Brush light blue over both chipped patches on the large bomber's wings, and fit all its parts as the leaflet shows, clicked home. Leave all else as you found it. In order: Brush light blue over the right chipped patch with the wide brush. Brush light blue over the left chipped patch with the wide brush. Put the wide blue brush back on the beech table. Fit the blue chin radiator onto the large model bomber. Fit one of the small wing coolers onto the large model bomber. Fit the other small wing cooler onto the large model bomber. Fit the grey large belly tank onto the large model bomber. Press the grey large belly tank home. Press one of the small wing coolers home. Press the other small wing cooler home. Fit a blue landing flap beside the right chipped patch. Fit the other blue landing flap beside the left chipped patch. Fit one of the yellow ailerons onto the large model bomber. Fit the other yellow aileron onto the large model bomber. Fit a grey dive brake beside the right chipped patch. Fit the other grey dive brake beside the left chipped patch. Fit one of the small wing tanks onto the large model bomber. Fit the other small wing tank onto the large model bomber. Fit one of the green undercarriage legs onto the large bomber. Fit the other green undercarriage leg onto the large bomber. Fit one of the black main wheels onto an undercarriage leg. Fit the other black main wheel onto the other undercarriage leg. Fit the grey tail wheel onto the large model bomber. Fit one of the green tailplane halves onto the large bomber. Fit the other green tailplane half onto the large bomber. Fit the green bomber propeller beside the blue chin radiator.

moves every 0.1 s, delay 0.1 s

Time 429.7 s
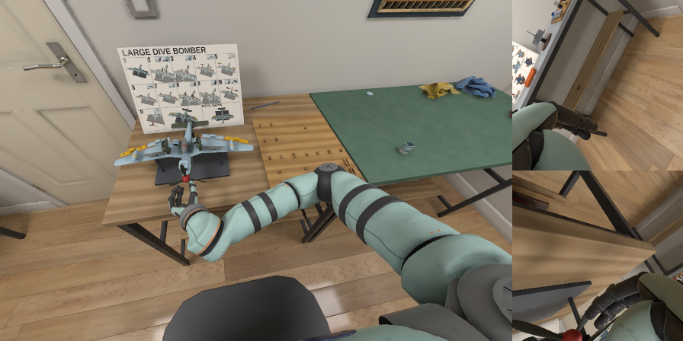C553 R453607316482505598416551482028t513519605i520560606m506560606e545585307 L360608224505598479600495504081t513510603i518411604m503410605e387543162

Re508548459
Re504544455
Re499540451
Re495535447
R508496494t500494500i500505500m500505500e499525456
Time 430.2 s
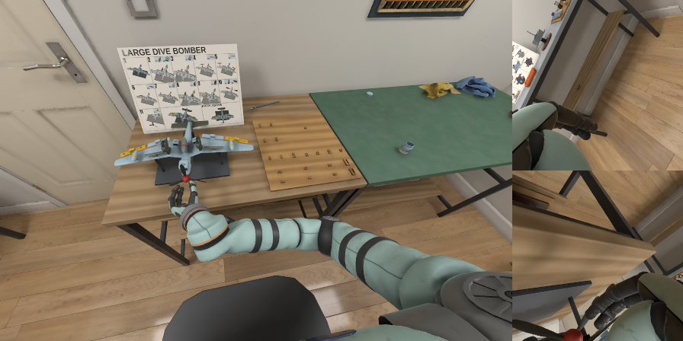C553 R453607316481504598416551482028t513519605i520560606m506560606e549610284 L360608224505598479600495504081t513510603i518411604m503410605e387543162

R520492486t500491500i500508500m500508500e510515472
R530487485t500492500
R538482490
R542480493
R543479494
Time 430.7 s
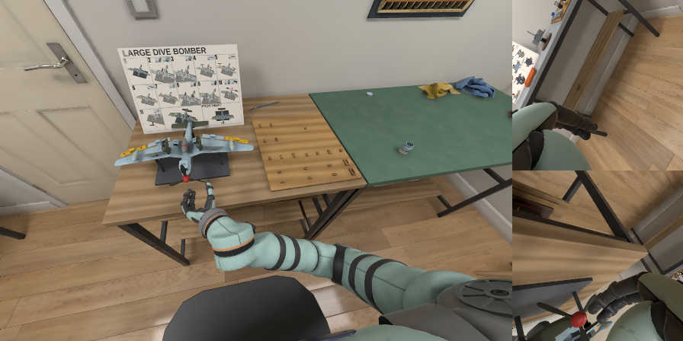C553 R467601311481504598416551482044t512511605i520567606m506568606e556619270 L360608225505598479600495504081t513510603i518411604m503410605e387543162

R540480494
R536482494
R528486496
R515490494500499501500e498510473
R510492496500500501500e467522421
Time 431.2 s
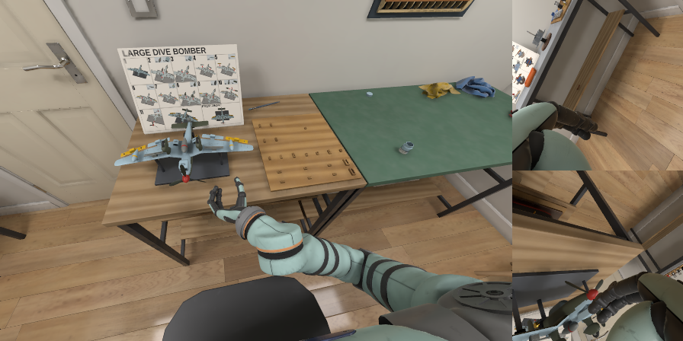C553 R485593308481504598416551481044t512511605i520568606m506568606e569619267 L360608225505598479600495504081t513510603i518411604m503410605e386543162

R509495500501502500500e457517411
R507497501e476504453
hold
hold
hold
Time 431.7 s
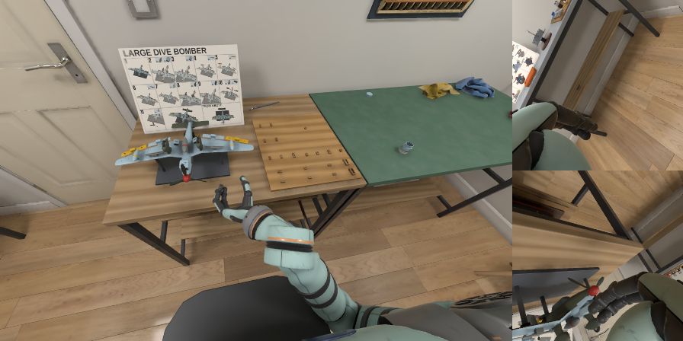C553 R488591308481503598416551482044t513511605i520568606m506568606e558625241 L360608225505598479600495504081t513510603i518411604m503410605e387543163

hold
hold
hold
hold
hold
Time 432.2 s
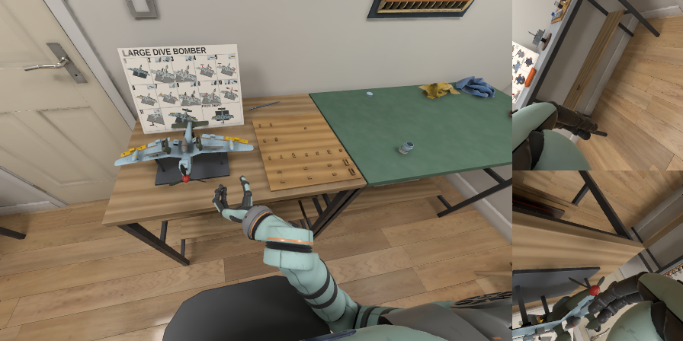C553 R488591308482503598416551483044t513511605i520568606m506568606e557625240 L360608225505598479600495504081t513510603i518411604m503410605e387543163

hold
R501499499
hold
hold
hold
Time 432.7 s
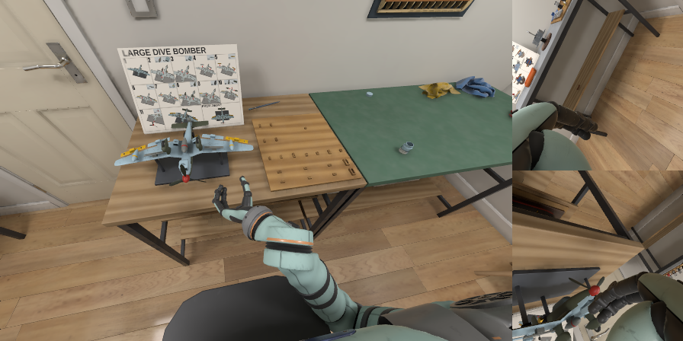C553 R488591308482503598415551483044t513511605i520568606m506568606e557625240 L360608225505598479600495504081t513510603i518411604m503410605e387543163

R501499500
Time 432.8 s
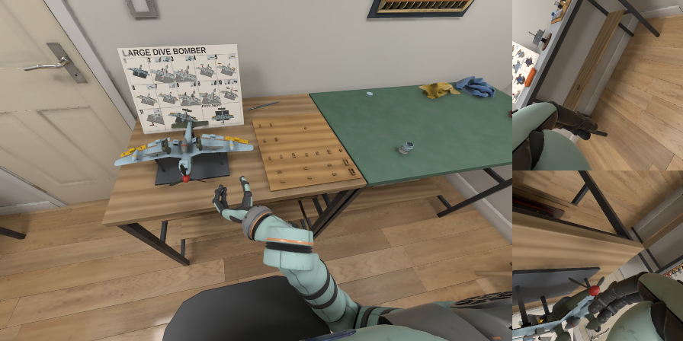C553 R488591308482503598415551483044t513511605i520568606m506568606e557625240 L360608225505598479600495504081t513510603i518411604m503410605e387543163

done
